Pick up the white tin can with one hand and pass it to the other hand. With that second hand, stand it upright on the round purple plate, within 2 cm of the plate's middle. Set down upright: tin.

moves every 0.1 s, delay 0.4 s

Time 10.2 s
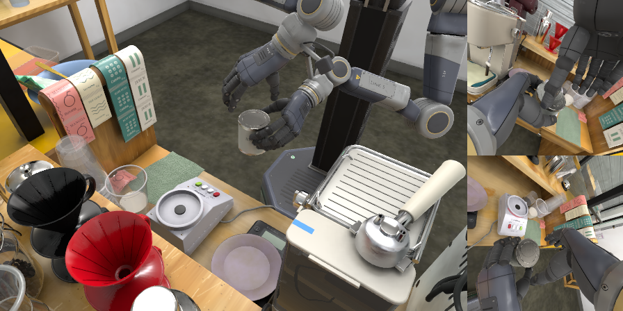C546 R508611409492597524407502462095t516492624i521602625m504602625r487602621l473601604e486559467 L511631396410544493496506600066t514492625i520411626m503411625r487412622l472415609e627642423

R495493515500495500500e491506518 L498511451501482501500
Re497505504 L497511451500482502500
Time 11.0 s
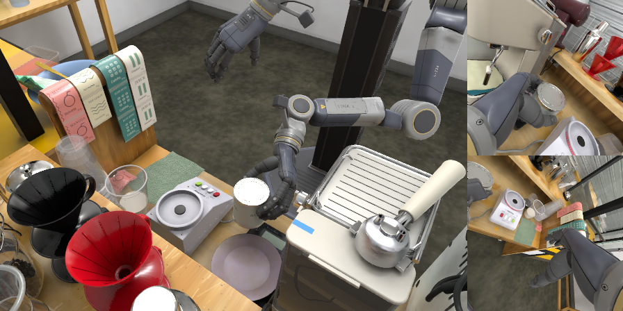C546 R500607426488597522418503443096t515491624i521602625m504602625r487602621l472602603e476551489 L507642351424541449445502583066t514492625i520411626m503411625r487412622l472415609e607631411

L500503489
L502499498
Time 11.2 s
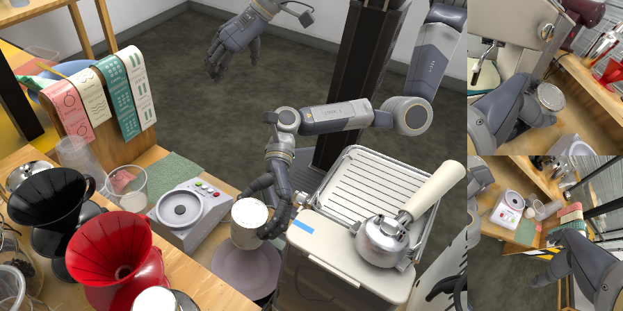C546 R500607426488597522418503443096t515491624i521602625m504602625r487602621l472602603e476551489 L506645341431540440434501575066t514492625i520411626m503411625r487412622l472415609e598625409

hold
hold
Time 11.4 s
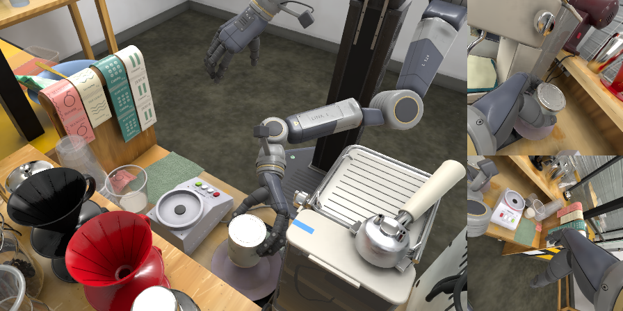C546 R500607426488597522418503443096t515491624i521602625m504602625r487602621l472602603e476551489 L504648335435540435429500571066t514492624i520411626m503411625r487412622l472415609e592621408

hold
hold
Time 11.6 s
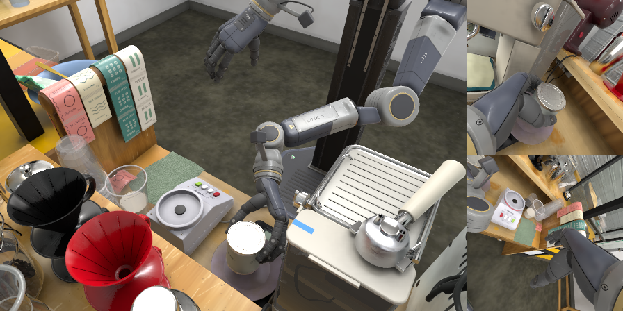C546 R500607426488597522418503443096t515491624i521602625m504602625r487602621l472602603e476551489 L504648334435540435429500571066t514492624i520411626m503411625r487412622l472415609e592621408

L501498501
L501497501t504463493i500521498m501512499r500505500
hold
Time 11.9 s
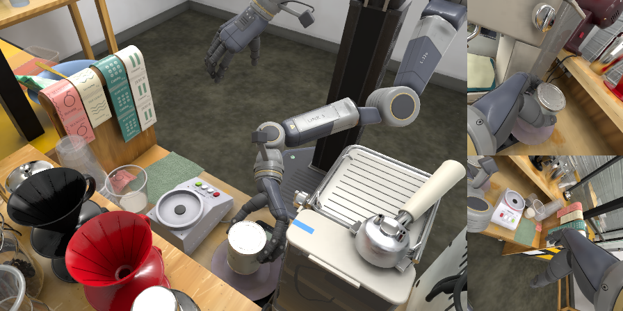C546 R500607426488597522418503443096t515491624i521602625m504602625r487602621l472602603e476551489 L504648334435540435429500571066t514492624i520411626m503411625r487412622l472415609e592621408

hold
L502499500
L502504500501500499500
